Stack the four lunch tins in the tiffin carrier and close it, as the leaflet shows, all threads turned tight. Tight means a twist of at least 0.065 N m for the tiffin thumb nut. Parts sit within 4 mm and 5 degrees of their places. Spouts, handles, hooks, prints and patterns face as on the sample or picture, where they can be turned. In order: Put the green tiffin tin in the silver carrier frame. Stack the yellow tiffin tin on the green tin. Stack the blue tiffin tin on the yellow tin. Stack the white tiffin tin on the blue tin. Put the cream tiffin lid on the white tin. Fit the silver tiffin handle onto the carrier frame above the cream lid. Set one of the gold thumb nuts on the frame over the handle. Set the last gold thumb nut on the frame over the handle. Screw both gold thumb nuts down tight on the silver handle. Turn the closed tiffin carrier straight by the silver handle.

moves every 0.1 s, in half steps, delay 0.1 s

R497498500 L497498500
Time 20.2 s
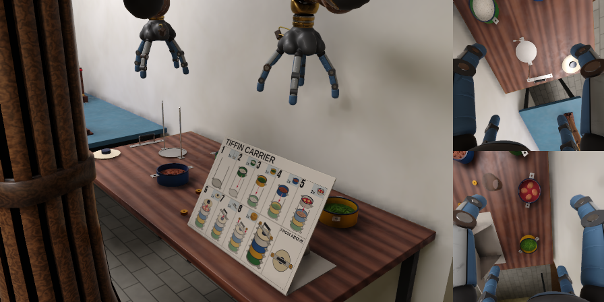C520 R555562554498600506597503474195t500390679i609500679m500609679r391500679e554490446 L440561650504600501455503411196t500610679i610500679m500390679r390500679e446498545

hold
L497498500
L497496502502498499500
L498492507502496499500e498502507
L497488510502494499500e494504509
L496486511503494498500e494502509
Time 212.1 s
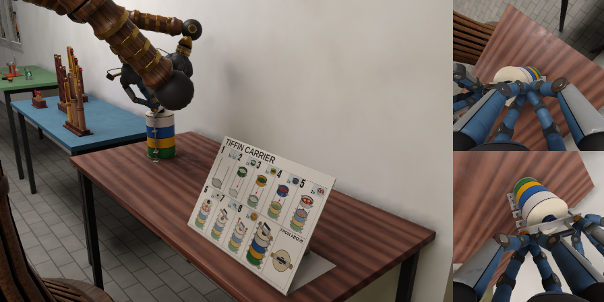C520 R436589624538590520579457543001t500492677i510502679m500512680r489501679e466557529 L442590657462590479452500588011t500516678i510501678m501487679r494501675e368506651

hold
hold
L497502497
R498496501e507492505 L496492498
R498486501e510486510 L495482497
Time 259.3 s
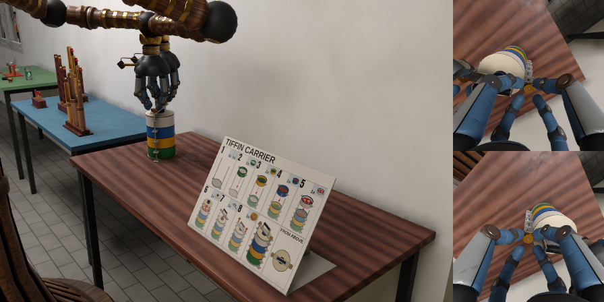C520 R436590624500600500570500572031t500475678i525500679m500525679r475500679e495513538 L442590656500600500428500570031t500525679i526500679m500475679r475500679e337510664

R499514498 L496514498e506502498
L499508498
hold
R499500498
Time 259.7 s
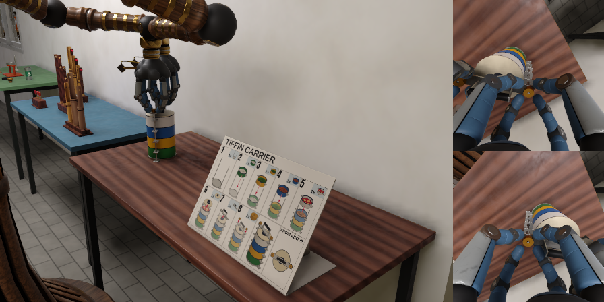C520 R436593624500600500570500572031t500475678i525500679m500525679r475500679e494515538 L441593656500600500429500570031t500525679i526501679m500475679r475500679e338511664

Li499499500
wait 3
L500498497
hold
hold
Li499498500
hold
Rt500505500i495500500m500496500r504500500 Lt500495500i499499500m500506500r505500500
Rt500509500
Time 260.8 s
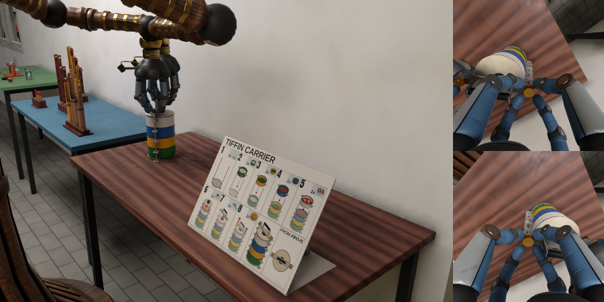C520 R436593624500600500570500572029t500476678i525500679m500524679r476500679e494515538 L441593656500600500429500570029t500524679i526501679m500476679r475500679e338511664

Rt500504500i495500500m500495500r505500500 Lt500495500m500506499r505500500
Rt500499500i495500500m500495500r505500500 Lt500495500m500501499r505500500
Ri495500500m500495500r505500500 Lt500499500i497499499m500504498r502500499
Rt500507497i492500496m500493496r507500496 Lt500490494i482499491m500519490r516500491
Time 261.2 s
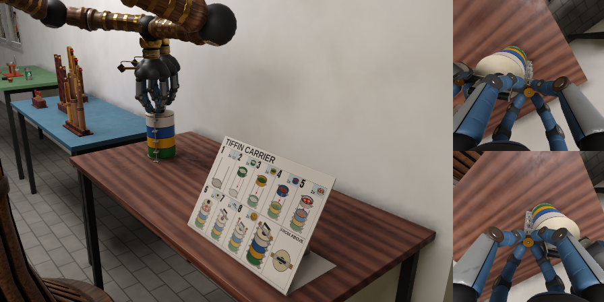C520 R436593624500600500570500572020t500478679i520500680m500518679r481500679e494515538 L442593656500600500429500570022t500519679i526501679m499478679r479499680e338511664

R500500497t500519491i477500485m500479486r522500486 Lt500481487i468499481m501533480r529501480
Rt500527483i464501472m500467474r534500473 Li471497482m501530481r528501482
Rt500527483i463502471m501466474r535499473 Lt500481487i471493481m502533477r531501478
Rt500525483i464503473m502468475r534498474 Lt500478485i474494482m502536473r533501476
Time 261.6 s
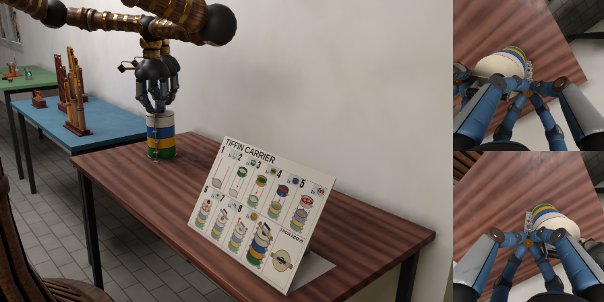C520 R436593624499600500570500572014t500482678i518497678m499516677r483503677e495515538 L442593657500600499428500570016t500517677i516506675m498482678r482499677e338511664

R500498500499502498500t500525483i465504473m502467475 L499496496500502500500t500475482i471494479m502540469r536502472
R500496500500506497500t500526483i464505473r534496475 L499496496501506502500t500476483i472494480
R499496498502514499500r534495474 L497496497501512502500
R500496500502520499500 L496496495500520500500
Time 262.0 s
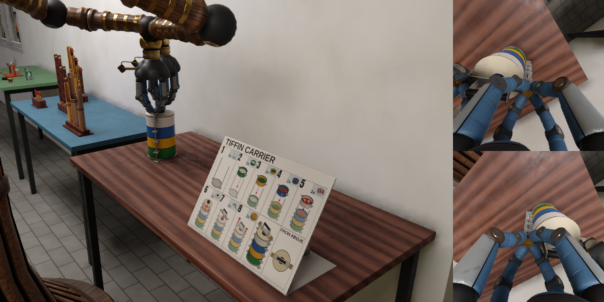C520 R436593624499600500573500568014t500482678i518496678m500516676r483503677e494516537 L442593657500600500432500573015t500516676i516506675m497482678r483499677e338511664

R500496500499524498500t500526482i463507472 L498494494500524500500
R500496500499528498500 L497494497501528502500
R500496500500530497500i463510472m499467475r534494474e495506504 L497494497501530502500
R502496499500528497500 L496494495501528502500
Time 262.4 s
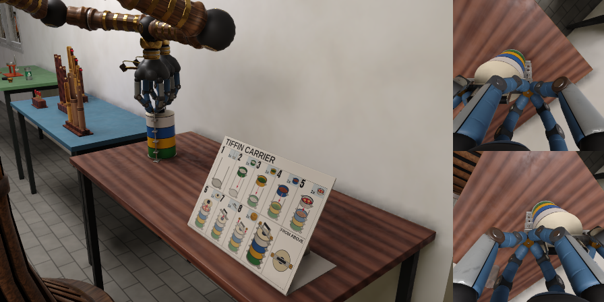C520 R436593624499600500583501555014t500482677i518494678m502516676r484503676e494518537 L442593657500600500445500583015t500516676i516505674m494482678r483501677e338510664

R500496500500524497500t500527482i463514471m496466474r534493474 L496494495500524500500i473495482m508540469r537498472
R501496502500518497500 L497494497498516501500
R501496502500510497500i463517471m495466474r533492475 L497494497500510503500t499476483i474497482m511540469r537496471
R503496500499506498500 Lt499477484i474498482m512540469r537496472
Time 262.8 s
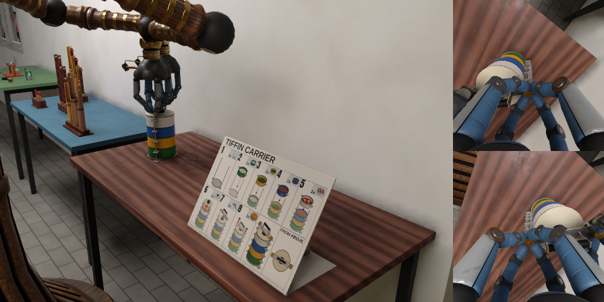C520 R436593624499600500590501543013t500483677i518492678m503516676r485503676e493520536 L442593657501600500457501590014t500515676i515503675m492482678r482502677e337510664

Ri463519471m494465474r533491475 Lt499477483r537495471
Lt499477484i475499483m514540469
Ri463521470m494466474r533490475 Lt498477484
Lt498477484m515540468r537494471
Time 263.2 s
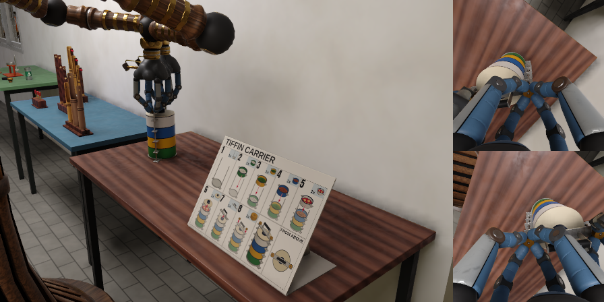C520 R436593624498600500591502542013t500483677i518493678m503516677r484503676e493520536 L442593657501600500458501591014t500515676i515504674m491482678r482502677e338509664

Rt501526482i463522470m493466474r533489475 Lt498477484i475499483
Lt498477484i475500483
Rt501525483i463524470r533488475 Lt498477484m516540468
Lt498477484
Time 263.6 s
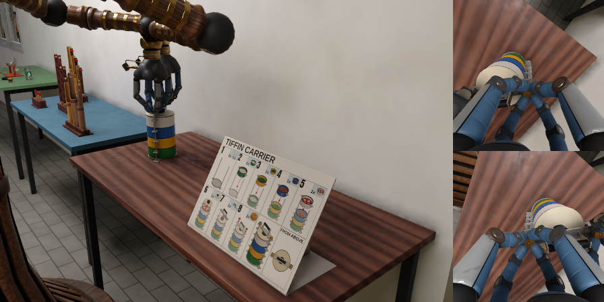C520 R436593624498600500591502542014t500483677i518493678m502516677r484502676e493520536 L442593657501600500458501591014t500515676i515505674m492482678r483501677e338509664

Ri463525469 Lt497477484r537494472
Rt500513492i477512485m497481489r518496489 Lt499488493i487499493m507524486r520497488
Rt500501500i500500501m501500500r500501500 Lt500501500i500499500m499500500r500501500
Rt500499500i501500500m500501500r499500500 Li501500500m500499500r499501500
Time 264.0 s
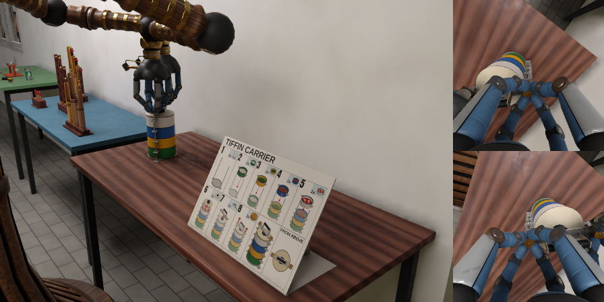C520 R436593624499600500591501542015t500482678i518492678m502517677r483502677e493520536 L442593657501600500458501591015t500516677i516505675m491482678r481501678e338509664

Rt500499500i502501500m500502500r499499500 Lt500501499i501500499m500498499r499500499
Rt500499499i502501499r499499499 Lt500501499i502500499m500498499
Rt500499499i502501499m500502500r498500499 Lt500502499i503500500m500498500r500499499
Rt500495499i506504500m499506501r493499500 Lt500503500m500497500r498499499
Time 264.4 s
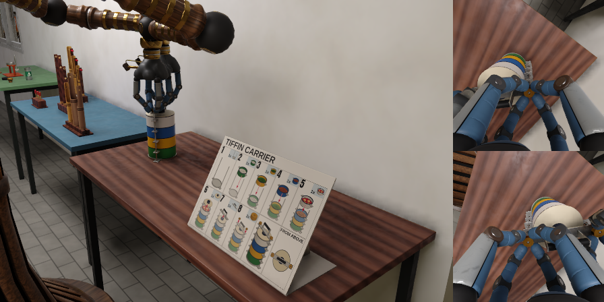C520 R437593624500600500591501541020t500479678i521492678m502518677r481502677e493520536 L442593656500600500459500591020t500519676i517505674m491479678r478502678e338509664

Rt500494500i507505500m499507501r493499501 Lt500502500i501500500
Ri507506501r494499502
Rt500498501i504507501m499504501 Lt500502501i502499502m503497501r498500501
Rt500500501i501504501 Lt500504502i505497503m505497501r498500501
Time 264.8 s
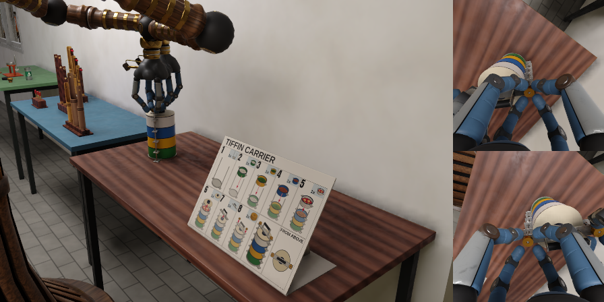C520 R437593624500600500591500541033t500473678i528499678m501525678r474501678e493520537 L442592656500600500459500591026t500521676i519505675m492477678r476501677e338509664

Lt500504502i506496503m506497501r497499501
Lt500503501i505497502m505498500r498499501
Ri499500501
R499494498 L499494498
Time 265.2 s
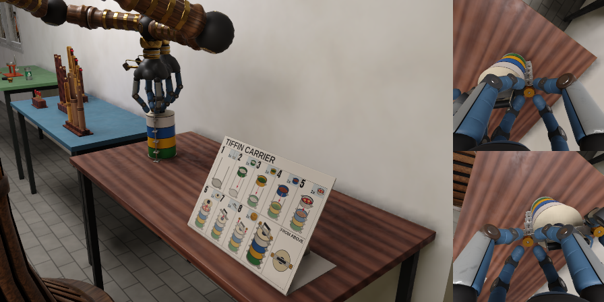C520 R436593624500600500591500541033t500473679i528501679m500526678r474501678e493520537 L442592656500600500459500591032t500526678i525501678m499474678r474500678e338509664

R499484498 L499486498i501499501
R499466498 L499472498t500501501i501499501e504484505
R499446498i500499499e508472509 L497460497m501499501e504476507
R506436485503500497500e518468493 L497452497i501500500r499500500
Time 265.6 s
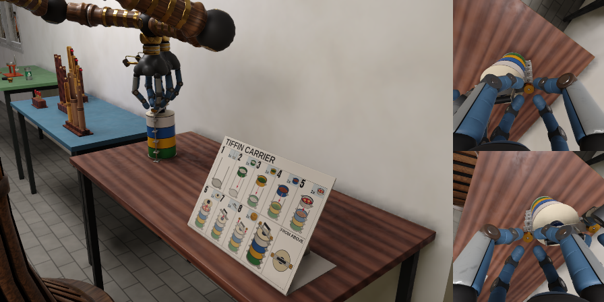C520 R437586624500600500591500541033t500473679i527501679m500526678r474501678e494517537 L442587656500600500459500591034t500527679i526500679m499474678r474500679e338506665

R523438462506500495500e530472465 L499448498
R538452440511500494500e539480434 L499456498
R551470424512500493500 L500468497
R556482417514500491500 L500482497
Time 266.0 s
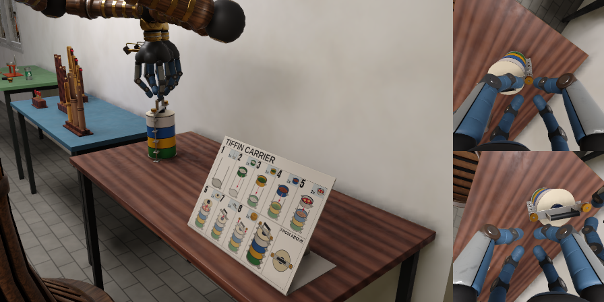C520 R445575613505600508591493541033t500473679i527500679m500526678r474501678e502512523 L442578656500600500459500591035t500527679i527500679m500473679r473500679e338501667

R555486416512500490500e532494391
R553486417512500490500e526488390
R553486420512500490500e519488385 L497498500
R548486426511500491500e513488390
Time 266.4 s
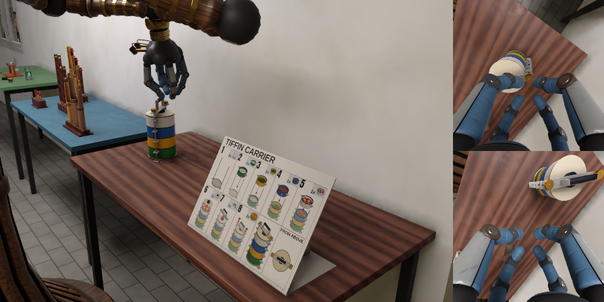C520 R457573595512598518590482540034t500473679i527500679m500526678r474501678e508510497 L442577656500600500459500591035t500527679i527500679m500473679r473500679e338501667

R540486436509500492500e506488404
R532490450508500494500e500492425
R520494468505500496500e499494449
R509496482502500499500
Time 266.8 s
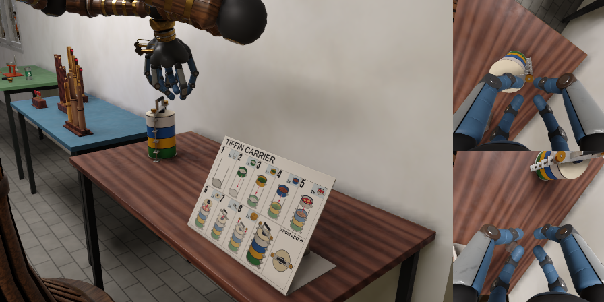C520 R465570584516596525589475538034t500473679i527500679m500526678r474501678e509509479 L442577656500600500459500591035t500527679i527500679m500473679r473500679e338501667

hold
R499498498
hold
hold
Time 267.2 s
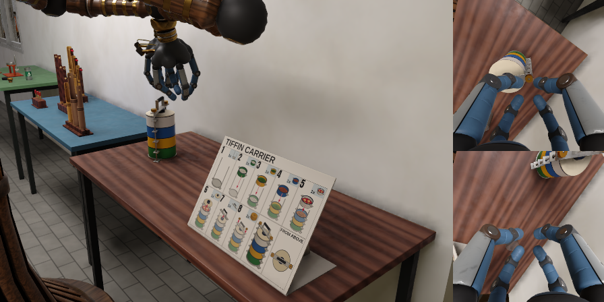C520 R466570583516596525589475538034t500473679i527500679m500526678r474501678e508508477 L442577656500600500459500591035t500527679i527500679m500473679r473500679e338501667

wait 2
R496496501
L494498499
R497498500
hold
